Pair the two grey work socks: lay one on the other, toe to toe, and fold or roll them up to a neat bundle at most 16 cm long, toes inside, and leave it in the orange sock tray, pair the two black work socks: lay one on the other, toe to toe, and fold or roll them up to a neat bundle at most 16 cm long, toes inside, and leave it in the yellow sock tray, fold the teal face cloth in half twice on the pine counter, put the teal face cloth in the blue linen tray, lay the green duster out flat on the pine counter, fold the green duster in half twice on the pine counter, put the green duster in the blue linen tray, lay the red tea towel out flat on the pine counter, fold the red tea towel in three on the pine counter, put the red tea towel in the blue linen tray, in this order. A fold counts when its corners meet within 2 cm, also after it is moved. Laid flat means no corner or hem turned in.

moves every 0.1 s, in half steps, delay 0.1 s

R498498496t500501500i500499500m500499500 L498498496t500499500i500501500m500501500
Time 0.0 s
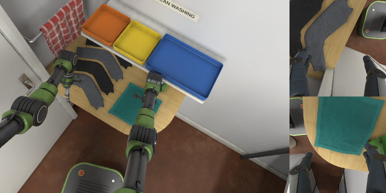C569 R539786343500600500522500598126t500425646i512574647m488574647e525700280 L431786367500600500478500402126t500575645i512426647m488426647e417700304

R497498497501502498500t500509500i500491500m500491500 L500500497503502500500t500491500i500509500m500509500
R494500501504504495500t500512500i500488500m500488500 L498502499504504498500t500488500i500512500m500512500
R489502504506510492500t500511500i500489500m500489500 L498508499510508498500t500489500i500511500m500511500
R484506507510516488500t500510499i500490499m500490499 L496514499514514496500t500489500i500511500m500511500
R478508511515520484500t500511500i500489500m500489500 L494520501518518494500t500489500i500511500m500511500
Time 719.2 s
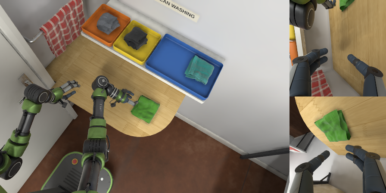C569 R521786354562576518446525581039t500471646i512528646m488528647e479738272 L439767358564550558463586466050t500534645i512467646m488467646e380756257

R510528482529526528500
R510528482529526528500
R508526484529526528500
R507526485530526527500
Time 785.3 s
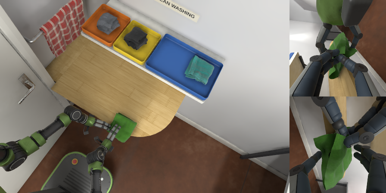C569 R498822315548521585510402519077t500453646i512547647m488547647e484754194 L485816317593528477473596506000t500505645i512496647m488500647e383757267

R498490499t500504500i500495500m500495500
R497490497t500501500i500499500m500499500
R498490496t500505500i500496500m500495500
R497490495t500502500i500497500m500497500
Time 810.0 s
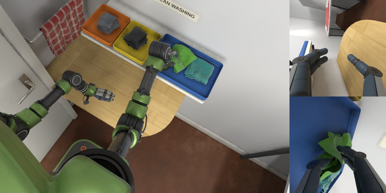C569 R568726394552559561513424563000t500492646i512505648m488506648e513704292 L487774349591534478467594508049t500534646i512467646m488467647e395720289

R478510498499502514500
R478508498499502514500
R478506498501502514500
R478506498501502514500
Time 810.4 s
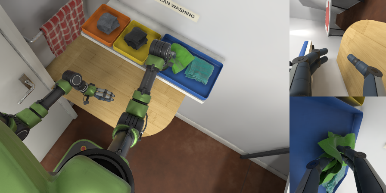C569 R565728393548564560519426564000t500492646i512505648m488506648e513703293 L487774349591534478467594508049t500534646i512467646m488467647e395720289

R478506498501502514500
R478506498500500513500
R478504498501500511500
R478504498501500511500
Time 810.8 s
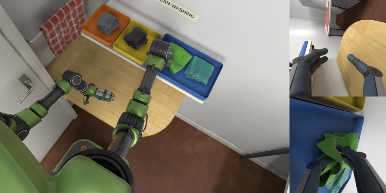C569 R561729393544567560525427564000t500492646i512505648m488506648e513703293 L487774349591534478467594508049t500534646i512467646m488467647e395720289

R480502499502500510500
R483502499501500508500
hold
R491500498499500504500
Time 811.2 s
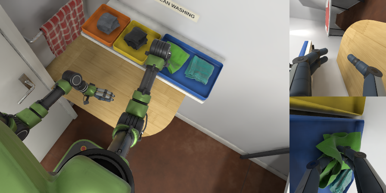C569 R559730394541569560528428563000t500492646i512505648m488506648e513703293 L487774349591534478467594508049t500534646i512467646m488467647e395720289

R494498498500500503500
R497498497
hold
hold
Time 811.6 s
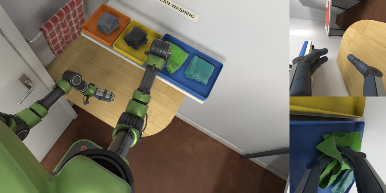C569 R558730394539569560530428563000t500492646i512505648m488506648e513703293 L487774349591534478467594508049t500534646i512467646m488467647e395720289

hold
R500496497502500501500
R500494497502500504500
R500490497503500505500
R501488496505500509500
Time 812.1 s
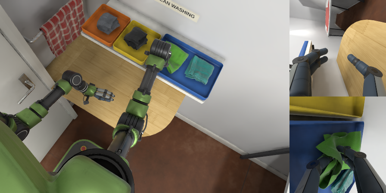C569 R558730394539569561531428563000t500492646i512505648m488506648e514703293 L487774349591534478467594508049t500534646i512467646m488467647e395720289

R503484497507500511500
R504484495507500513500
R504482495509500515500
R505482494509500515500
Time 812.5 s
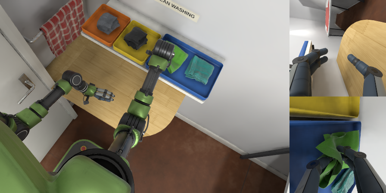C569 R558728393534570563535428560000t500492646i512505648m488506648e515703292 L487774349591534478467594508049t500534646i512467646m488467647e395720289

R508484494509500515500
R509486492509500515500
R509486492509500515500
R509488492508500512500
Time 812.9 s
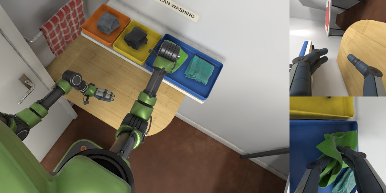C569 R560725393528569567541429557000t500492646i512505648m488506648e518703291 L487774349591534478467594508049t500534646i512467646m488467647e395720289

R506490492507500511500
hold
R504496495503500505500
hold
